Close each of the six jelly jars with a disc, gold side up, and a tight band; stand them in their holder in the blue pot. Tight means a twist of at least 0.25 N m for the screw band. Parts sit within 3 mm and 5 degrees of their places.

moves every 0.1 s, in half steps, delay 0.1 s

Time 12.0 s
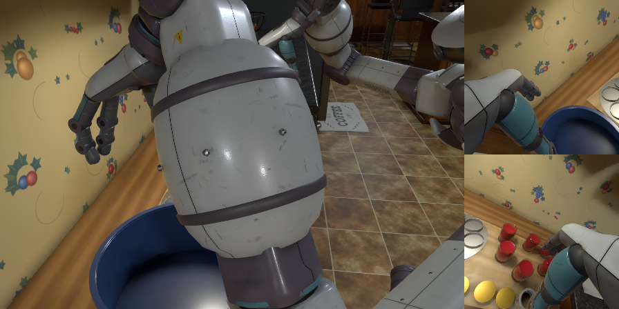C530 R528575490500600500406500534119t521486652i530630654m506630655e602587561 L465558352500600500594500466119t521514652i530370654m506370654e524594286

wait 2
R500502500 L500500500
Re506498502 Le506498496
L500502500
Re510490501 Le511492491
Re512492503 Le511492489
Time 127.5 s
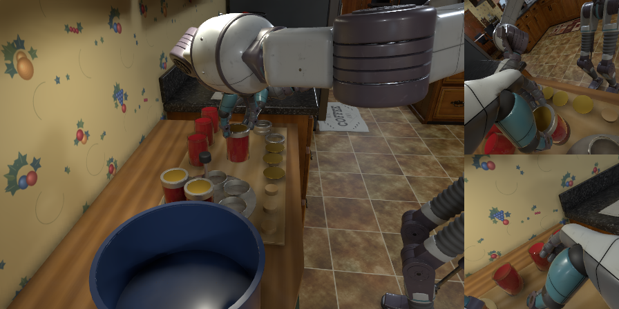C530 R501606498440560447434501575078t522509653i530607655m506607654e615580599 L502599455500600501432501426059t518482653i535404655m509401655e546527356

R464464620t499500500e544452564 L509504386500442498500t505470494e601502391
R463480622e545460556 L492504387502444498500e596502409
R465500622e547470548 L482504390502446500500
R463522622e546482538 L471506392502448500500
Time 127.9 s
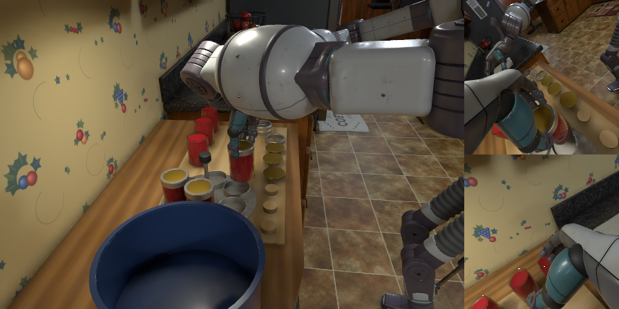C530 R494600522440560447434500575078t521509653i530607655m506607654e624571612 L502600432500600502467502406059t520482653i535404655m509402655e566527334

R464534618498500502500e543490532 L469506404500452500500
R467548614e536498524 L474506423500462500500
R470548607e530500517 L482502448500474502500
R475538587e520500512 L492496476500488502500
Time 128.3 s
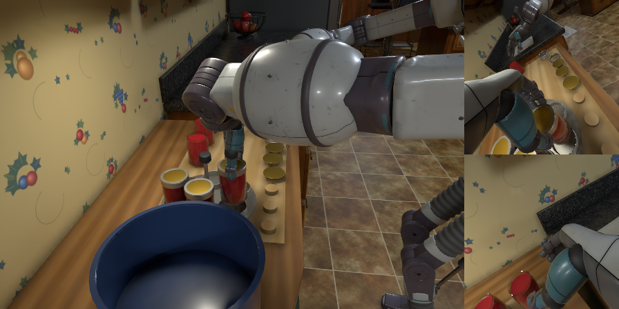C530 R487607546440559446434501575078t521509653i530607655m506607654e632568618 L497602414500600502497502400059t520482653i535404655m509402655e580528323

R482524560e511500506 Lt505469494i497515498
R493514527e506502503
R497502508502502502500e502502500
hold
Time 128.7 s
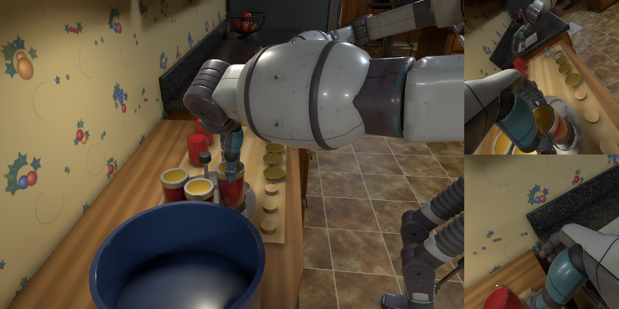C530 R484612557440559446434501575078t521509653i530607655m506607654e635568620 L496602413499600502500502400059t522482653i534403655m509402655e582528322

L500498498
hold
hold
hold
L502496502
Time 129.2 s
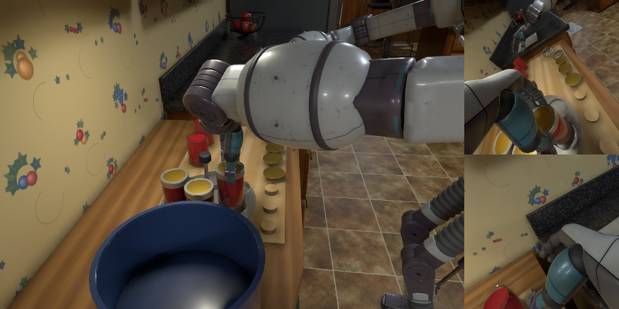C530 R484612556439559447434500576078t521509653i530607655m506607654e635568620 L496602412499600502500502400059t522482653i534403655m509402655e582528322

hold
hold
hold
L500510498
L501524494
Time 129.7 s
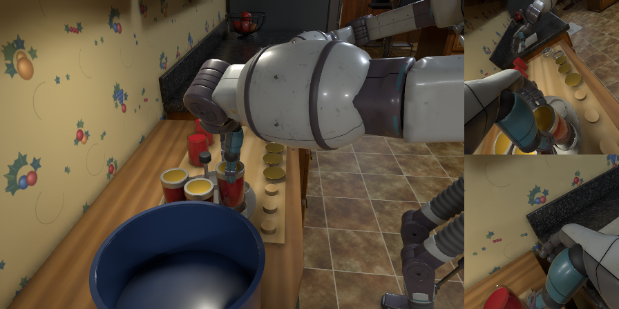C530 R484612556439559447434500576078t521509653i530607655m506607654e635568620 L496602413499600502500502400059t522482653i534403655m509402655e582528322

L503534494
L503532496
L502520500
hold
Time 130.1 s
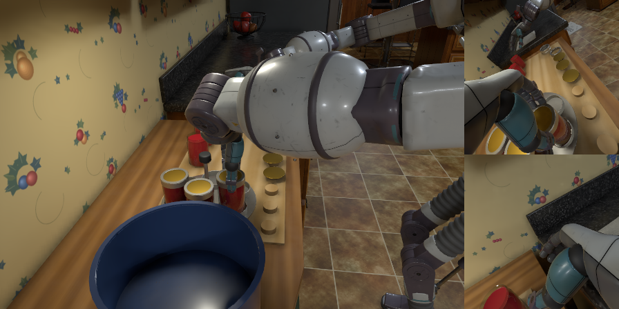C530 R484612556439559447434500576078t521509653i530607655m506607654e635568620 L496608412499600502500502400059t522482653i534403655m509402655e581529322

hold
Lt502469494i498515497m500515496
L500500500t501477496i498512498m500511497
L500500500500502500500t500492499i499504499m500504499
L500500500500504500500t500501500i500499500m500499500
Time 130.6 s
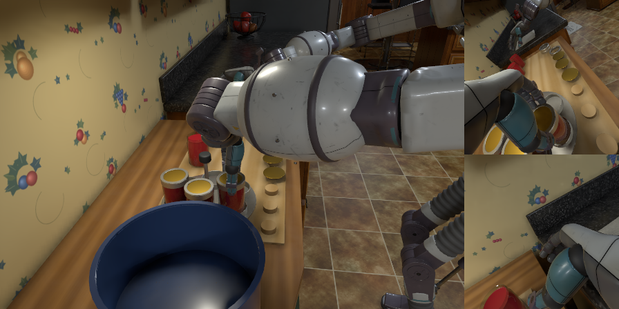C530 R484612556439559447434500576078t521509653i530607655m506607654e635568620 L496609412499600502500502400059t522482653i534403655m509402655e581529322

L500500500500506500500
L500498500500506500500i500499500m500499500
L500488500t500500499i500499500m500499500
L500476500t500502500i500497500m500497500
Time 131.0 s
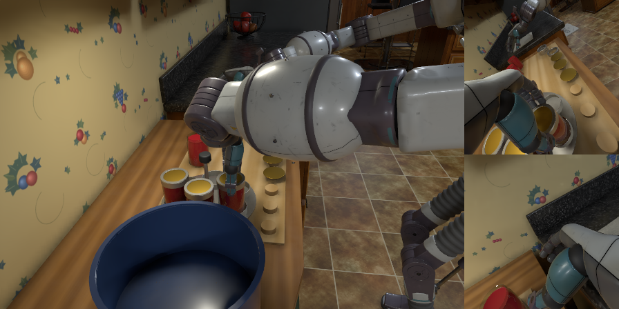C530 R484612556439559447435500576078t521509653i530607655m506607654e635568620 L496609412499600502496502400063t523485654i534401655m508400655e581529323

L500466500t500506500i500494500m500493500
L504462501500498500500t499508500i500492500m500492500
L510462512500488500500t499505500m500495500
L520466526500476500500t499502500
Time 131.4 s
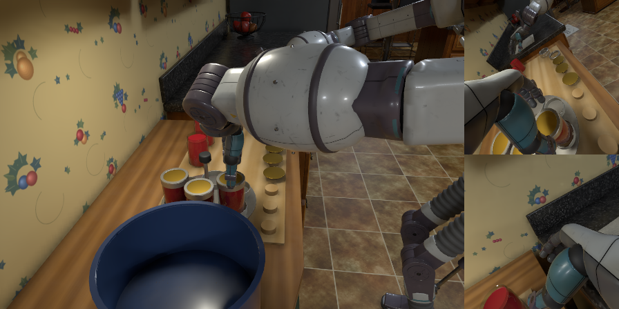C530 R484612556439559447434500576078t521509653i530607655m506607654e635568620 L496602412499600502497502400077t522491653i534394655m509393655e582529322

L532484542498460498500
L543504556500446498500
L547518561500442500500
L545528556502446502500
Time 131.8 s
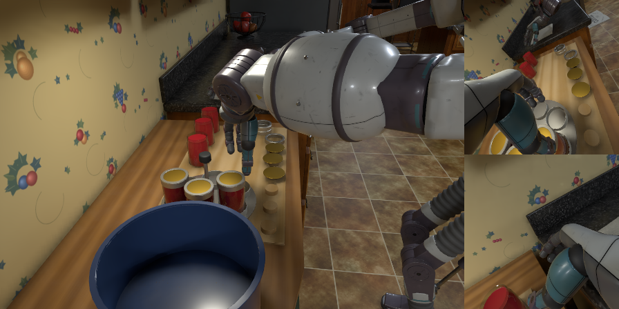C530 R484612556439559447434500576078t521509653i530607655m506607654e635568620 L503600421499600501528501404079t521492653i534393655m509392655e587528319

L540536553502450502500
L540542551502452500500
L538542551502454500500
L538542549502454500500
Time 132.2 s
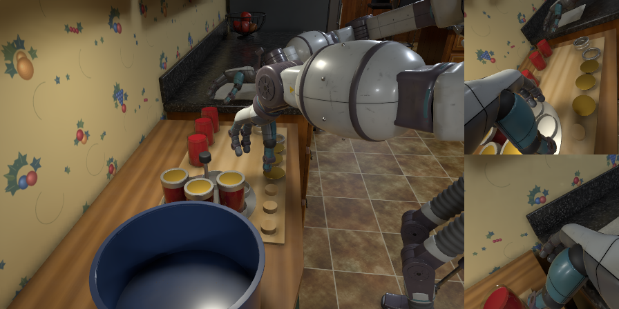C530 R484612556439559447434500576078t521509653i530607655m506607654e635568620 L512607432499600500559501420079t521492653i534393655m509392655e589529317

L538542549502454502500
L540544553500452502500
L541546556500448500500e435510540
L536542551500452500500
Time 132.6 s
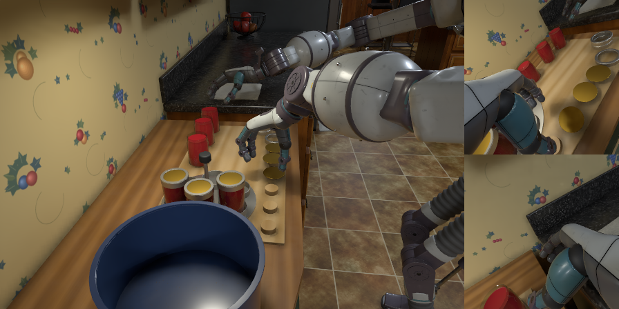C530 R484612556439559447435500576078t521509653i530607655m506607654e635568620 L520616442499600501583501444079t521492653i534393655m509392655e583531321

R500500502 L529534543500460502500
L522526528500474502500
L512512514500488502500
hold
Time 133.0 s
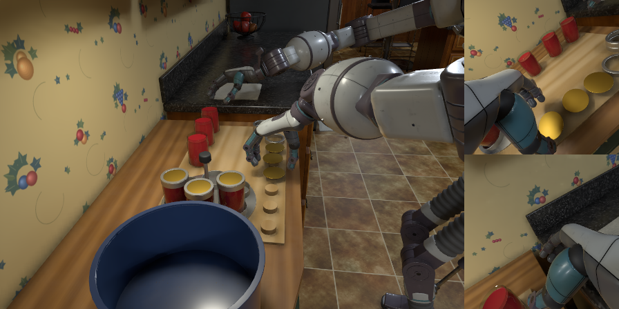C530 R484612557439559447435500576078t521509653i530607655m506607654e635568620 L525622449498600501594502466079t521492653i534393655m509392655e571534329

hold
hold
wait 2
L498502498
hold
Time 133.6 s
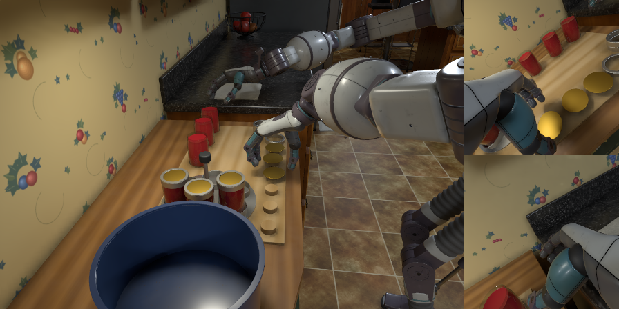C530 R484612557439559447435500576078t521509653i530607655m506607654e635568620 L525622449498600501594502466079t521492653i534393655m509392655e571534330

hold
hold
L502528502t500498500i500502500m501502500
L506554503t500494500i500505500m501506500
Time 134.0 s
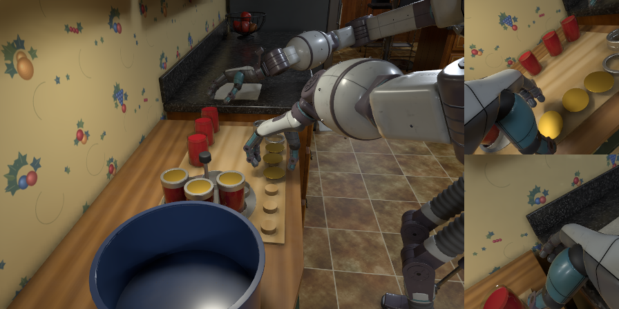C530 R484612556439559447434500576078t521509653i530607655m506607654e635568620 L525622449498600501594502466079t521492653i534393655m509392655e571534330

L506548503500502500500t500491500i500509500m500509500
L502518502500504500500t500489500i500510500m500510500
L498500500500500500500t500496500i500505500m500505500
L500498498500496500500t500497500i500505500m500504500
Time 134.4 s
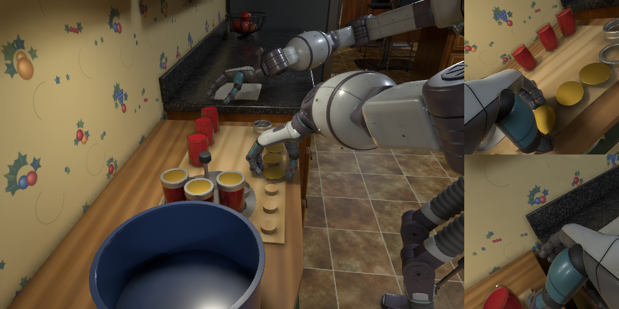C530 R484612556439559447434500576078t521509653i530607655m506607654e635568620 L526630450498600501594502465062t522483653i534401655m509401655e569537331

Lt500501500i500501500m500501500
hold
hold
L497474506t500498500i499501500m500502500
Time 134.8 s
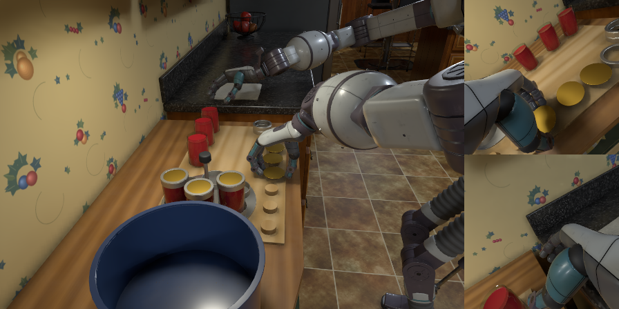C530 R484612556439559447434500576078t521509653i530607655m506607654e635568620 L526629449498600501594502466059t522483653i534404655m509404655e569537332

L491446515
L475430538500502500500e474480520
L461436562500506500500i500501500e450482544
L448440581500506500500e433480562
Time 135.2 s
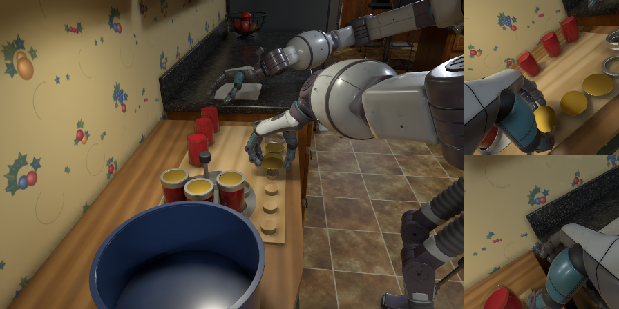C530 R484611556439559447434500576078t521509653i530607655m506607654e635568620 L524621453498600501594502466058t522483653i533405655m509405655e567535333

L445444586500506500500
L445444586500506500500
L445444586500506500500
L445448586500504500500
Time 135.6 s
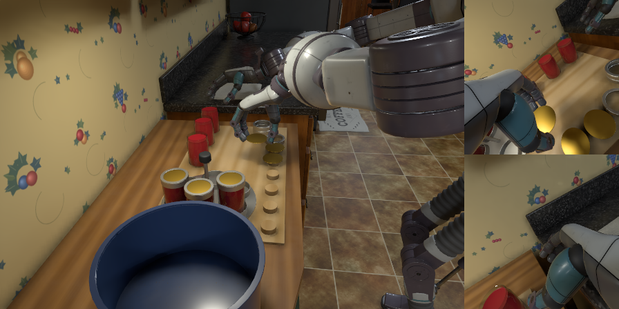C530 R484612557439559447435500576078t521509653i530607655m506607654e635568620 L513609470498600501592502462058t522483654i533405655m509405655e554531346

L445454588500504502500e442478580
L442466592500506502500e446480582
L439476595502506500500e449486585
L437492595502506500500e453496587
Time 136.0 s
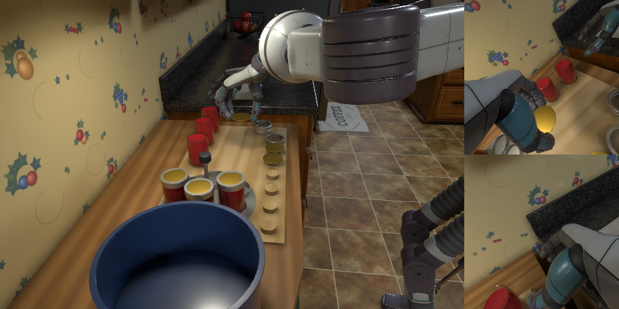C530 R484611556439559447435500576078t521509653i530607655m506607654e635568620 L502600488498600501591502459058t522483654i533405655m509405655e542527362

L438504593500506502500e454502592
L439510595500506502500e458506594
L439516595502506502500e464510593
L439516595502506502500e470512592
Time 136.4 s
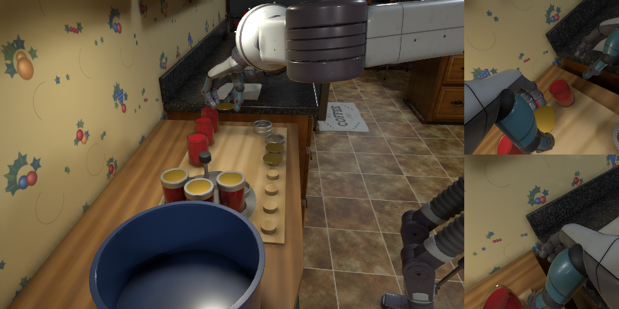C530 R484612556439559447435500576078t521509653i530607655m506607654e635568620 L490600507499600500589501455058t522483654i533405655m509405655e533527382

L440516589502506502500e475512591
L453518573e481514576
L465512553502504502500e489510555
L479506529
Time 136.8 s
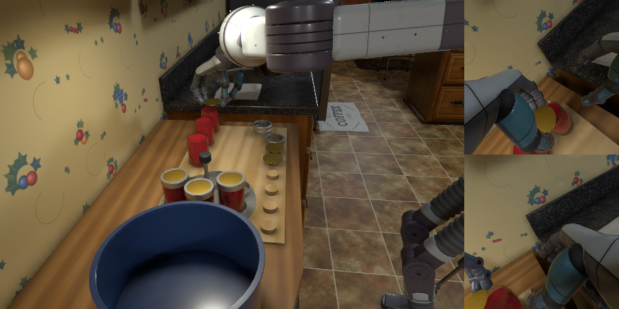C530 R484612557439559447435500576078t521509653i530607655m506607654e635568620 L479603526499600500587501451058t522483654i533405655m509405655e528529401

hold
hold
hold
hold
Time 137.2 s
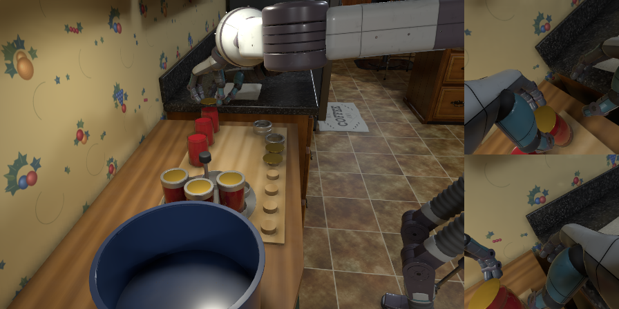C530 R484612556439559447434500576078t521509653i530607655m506607654e635568620 L476604530498600501587502450058t522483654i533405655m509405655e527529405

hold
R500500500 L500512500
L498522500
L498530500
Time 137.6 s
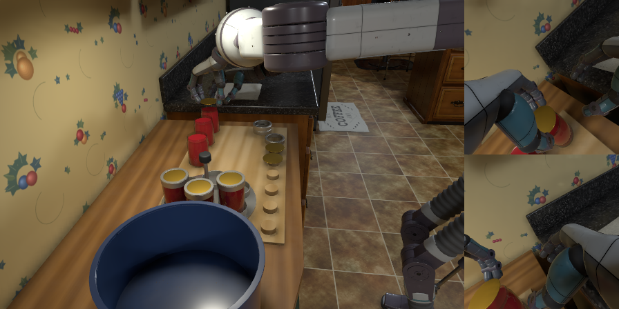C530 R484612557439559447435500576078t521509653i530607655m506607654e635568620 L476605530498600501587502450058t522483654i533405655m509405655e527530404

L498526500
L500516500
hold
hold
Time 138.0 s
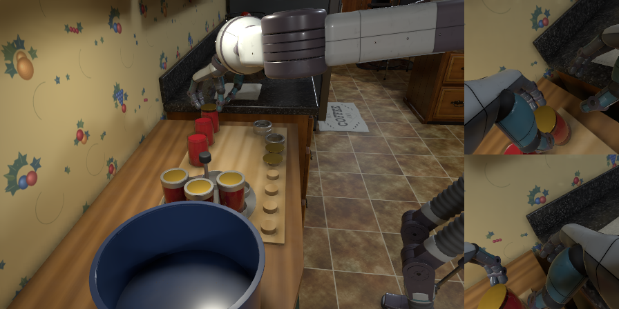C530 R484612556439559447434500576078t521509653i530607655m506607654e635568620 L476610529498600501587502450058t522483654i533405655m509405655e527533405

hold
hold
L500502500500502500500t500499500
L500500500500504500500t500501500m500501500
L500500500500506500500i500499500m500499500
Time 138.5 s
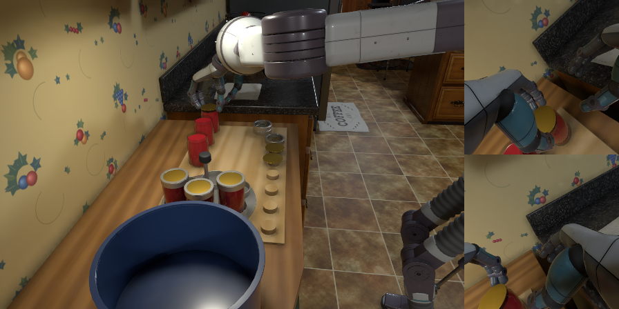C530 R484612556439559447434500576078t521509653i530607655m506607654e635568620 L476610529498600501586502450058t522483654i533405655m509405655e527533405

L500498500500506500500t500501500
L500488500t500501500i500498500m500498500
L500476500t500502500i500498500m500498500
L500466500t500505500i500493500m500493500e500478498
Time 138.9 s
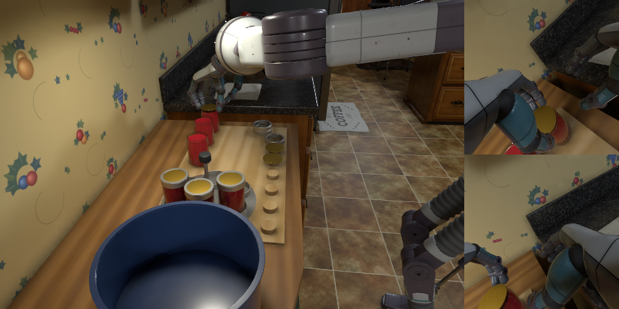C530 R484612556439559447434500576078t521509653i530607655m506607654e635568620 L476609529498600501585502447060t522484654i534404655m509403655e528533404

L502464500t500508500i500491500m500491500e500474498
L514460498t500505500
L535466498t500502500
L566480495500498500500
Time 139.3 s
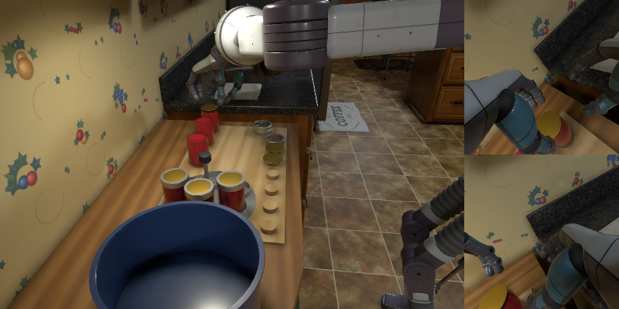C530 R484612556439559447434500576078t521509653i530607655m506607654e635567620 L477602530498600501585502447075t521491654i534395655m509395655e528528403

L594494495e503494480
L609514494498498498500e503502482
L607526493498496498500e502508490
L600546494e501522494
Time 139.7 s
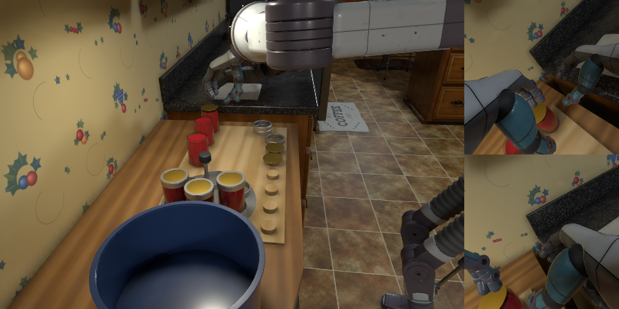C530 R484612556439559447434500576078t521509653i530607655m506607654e635568620 L494600528498600502585503448076t521491654i534394655m509394655e528527399

L594562495498498498500e500530502
L586570496e501536508
L578568497499498496500e500538512
L563556496e500534510
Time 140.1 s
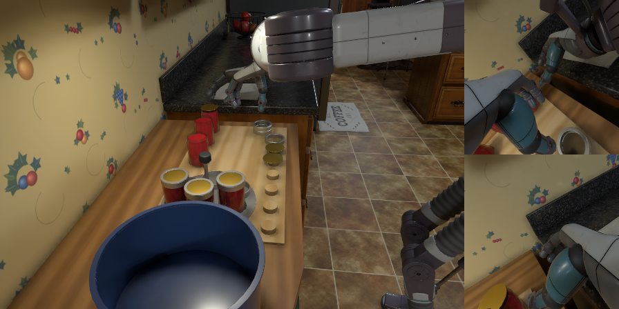C530 R484612556439559447434500576078t521509653i530607655m506607654e635568620 L513611527499600501586502449076t521491654i534394655m509394655e529533399

L547544498
L525520498498500500500
L508508499
hold
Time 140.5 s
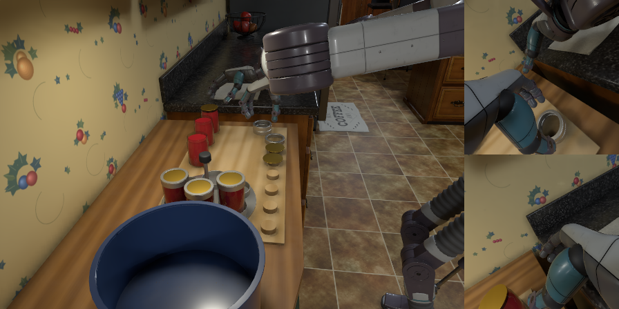C530 R484611556439559447434500576078t521509653i530607655m506607654e635568620 L523620526500600500587501450076t521491654i534394655m509394655e529539400

hold
L500520500t500497500i500503500m500504500
L502538500t500495500i500504500m500505500
L502542500i500504500m500505500
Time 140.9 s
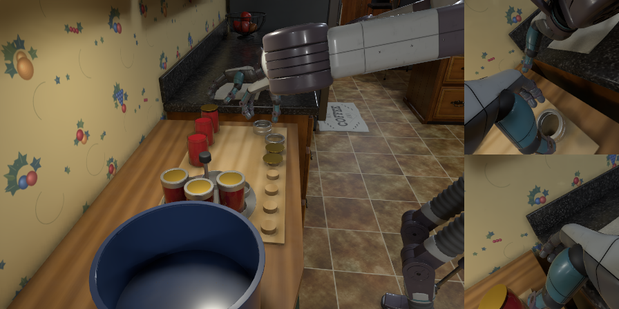C530 R484611556439559447434500576078t521509653i530607655m506607654e635568620 L523621526500600500587500450075t521490654i534395655m509395655e529539401

L500528500t500496500i500505500m500506500e501510504
L498512500500502500500t500496500i500505500m500506500
L500504500500504500500i500505500m500506499
Lt500501500i500505500m500501499
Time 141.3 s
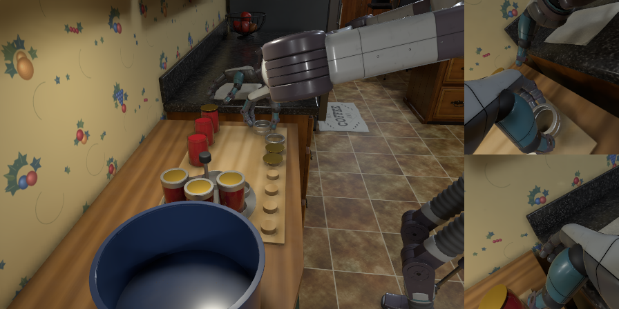C530 R484611556439559447435500576078t521509653i530607655m506607654e635568620 L523627526500600500586500450064t522485654i533401655m509402655e529542401

Li500501500
Lt500493499i500502499m500504499
Lt501484498i500505499m500508498
L500496500t501479498i499508499m500510498
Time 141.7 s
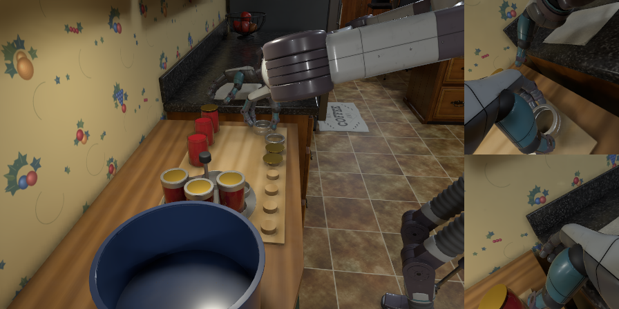C530 R484612556439559447434500576078t521509653i530607655m506607654e635568620 L523627526500600500586500449062t521486653i534403655m509403654e529542401

L498474500t501481498i499509499
L490446500t501480498i499510499m499512498
L469420501e498452488
R501498496 L449408500e498442486
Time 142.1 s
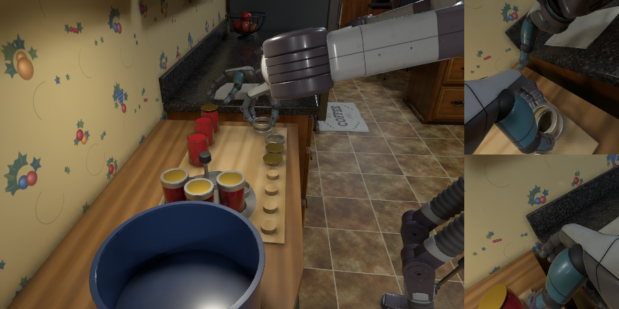C530 R484612556439559447434500576078t521509653i530607655m506607654e635568620 L523622526500600500586500449059t522484653i534404654m509404654e529540400

R506492479 L431404499e500442488
R512490455 L425410498e500450488
R517506434 L413422500e501456494
R518530426 L405436498e501466496
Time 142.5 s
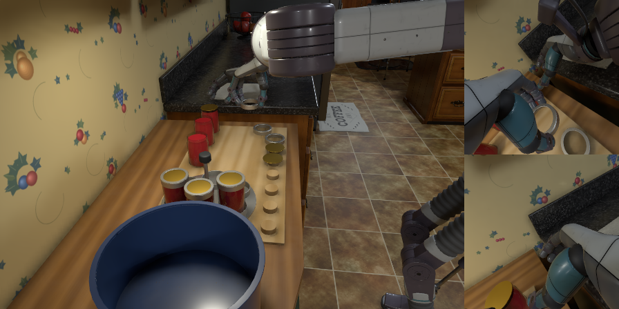C530 R485610552439559447435500576078t521509653i530607655m506607654e634568619 L510604526500600500586500449059t522484653i534405654m509404655e529529398

R514540438 L395450499e500476502
R509538459 L395472499e499488508
R503524480 L411486501e498496510
L435492501e498498510
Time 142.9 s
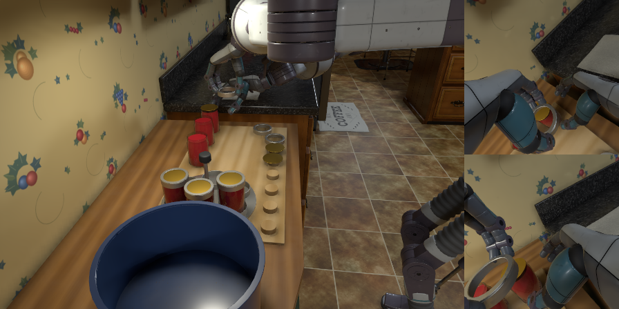C530 R488617540439559447435500576078t521509653i530607655m506607654e632575615 L490594526501600499586499449059t522484653i534405654m509404655e529524398

L466500498
R502498500 L488500498502500502500
hold
Lt500480497
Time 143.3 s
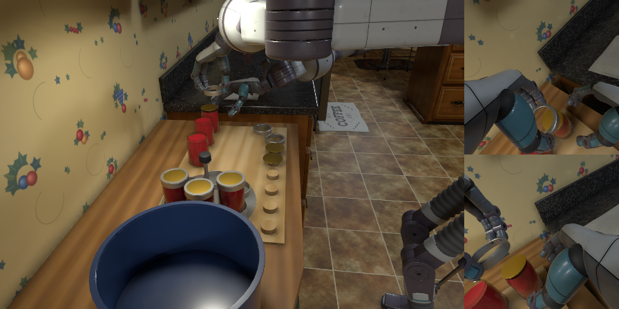C530 R488618539439559447435500576078t521509653i530607655m506607654e632576614 L481593526500600500586500449059t522484653i534405654m509404655e528523400

R498504498t500502500i500498500m500498500 L500500500500496500500
R484516485t500505500i500495500m500495500 L500500502500482502500
R468530470t500505500 L500500502497464504500
R456540460t500505500i500495500m500495500 L500502500498440502500e489494551
